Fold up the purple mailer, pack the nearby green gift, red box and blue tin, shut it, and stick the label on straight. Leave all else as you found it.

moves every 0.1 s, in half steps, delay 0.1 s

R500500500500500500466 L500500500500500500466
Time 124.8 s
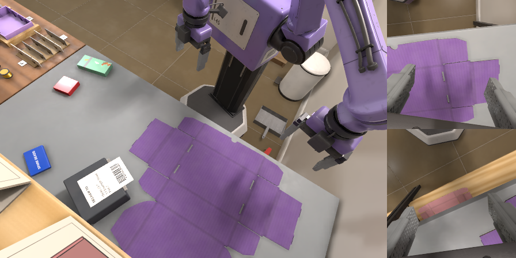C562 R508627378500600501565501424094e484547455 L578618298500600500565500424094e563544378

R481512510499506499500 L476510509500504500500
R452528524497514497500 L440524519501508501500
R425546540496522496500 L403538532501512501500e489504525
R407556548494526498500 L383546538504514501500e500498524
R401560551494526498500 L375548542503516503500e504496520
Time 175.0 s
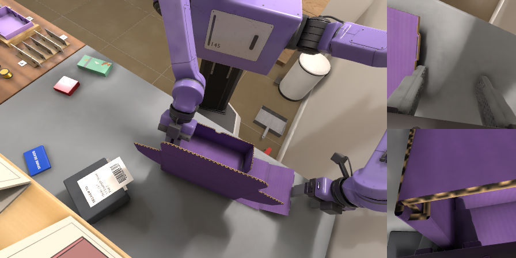C562 R495655305480584449593501464013e485548387 L594653276480598508591522465069e644578342

R504502498 L413472532514500539500
L421506529507500517500
L440530522498500496500
L460514515497500492500
L466480515500500500500
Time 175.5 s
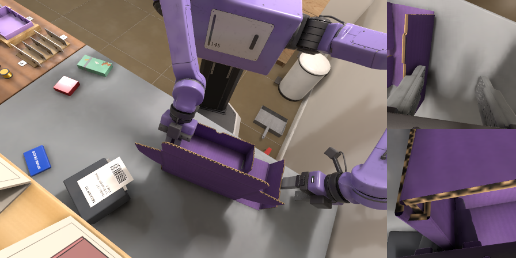C562 R495655305480584449593500464013e486547387 L581652280469594512588533466069e643579341

L454450518505500512500
L435436525506500521500
L413442532499502523500
L396454536487502521500e499484510
L383470538474502514500e492476509
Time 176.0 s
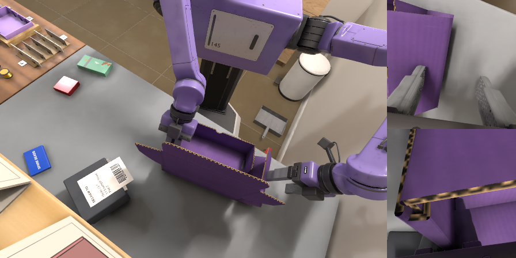C562 R495655305480584449593500464013e486547387 L568643285459591512584542466069e642575342

L379484537464500508500e481466510
L390500531457496500500
L411516523456494493500
L440532508454492486500
L467546495455490482500
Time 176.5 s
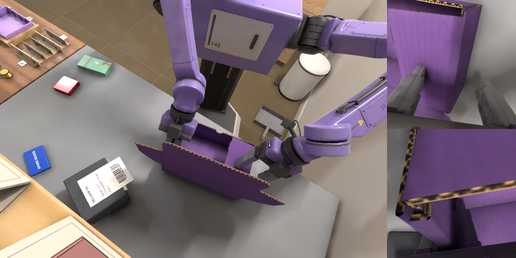C562 R495655305480584449593500464013e486547387 L549642291460591487585532458069e636567344

L495550485457488476500
L516552476462484474500
L524548470461482471500
L524544470463482473500e364442542
L516532476472486480500e386460535
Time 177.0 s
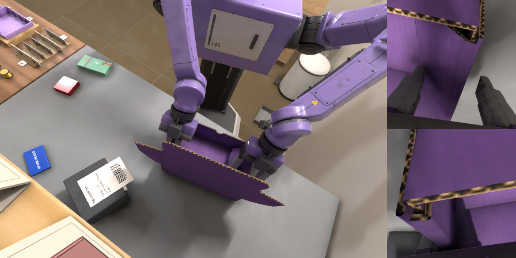C562 R495655305480584449593500463013e486547387 L550652287477589460592506461070e616554350

hold
hold
hold
hold
hold
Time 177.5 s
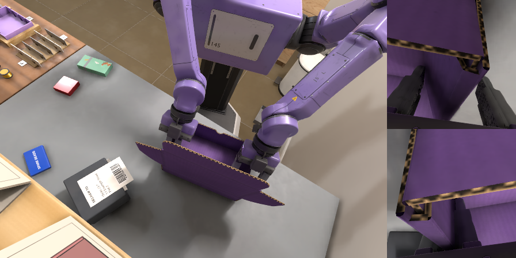C562 R495655305480584449593500463013e486547387 L551654285483587453593499464070e607551353

R499506499 L506496487491494492460
R499510499 L514490475484490485460
L521486470482488481476
L531488471485488481500
R492512503 L527494478
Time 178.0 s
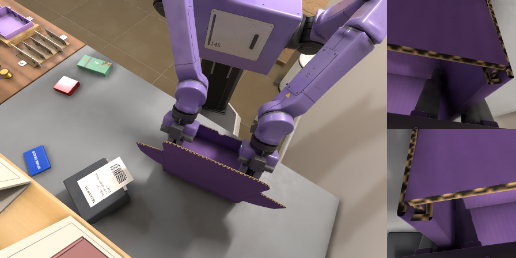C562 R496655304480584449592499462013e487548386 L552652283490584447595492469028e600549357

hold
hold
hold
L513514488
L513528488
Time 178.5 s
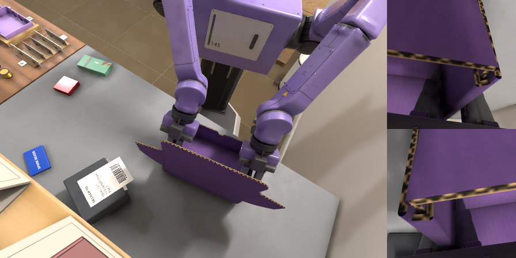C562 R496655304480584449592499462013e487548386 L552652283492583445594489469028e598549357

L513538488
L512540489
L511538491500496497500
L507530493503498500500e489512488
L497524497506502505500e513510482
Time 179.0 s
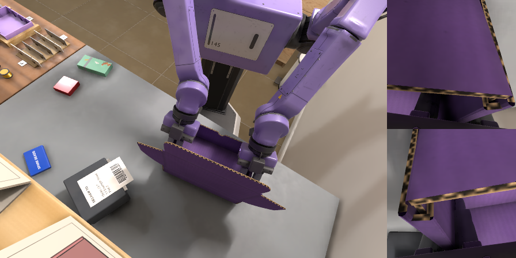C562 R496655304479584450592500462013e487548386 L552655282490583444595490469027e593550358

R492510503 L487516499508508512500
R492506503 L480504501508510515500
R492502503 L475494502505510515500
L479492500501508511500
hold
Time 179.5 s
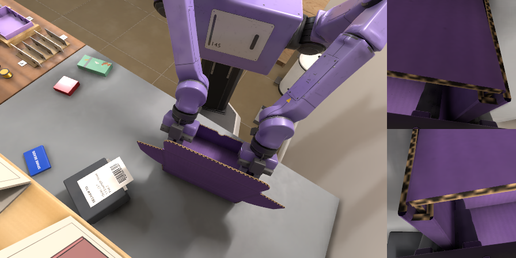C562 R496655305479584449593501462013e487548387 L549655283482585450593499464026e603551353

hold
hold
hold
hold
R500502500500500500523
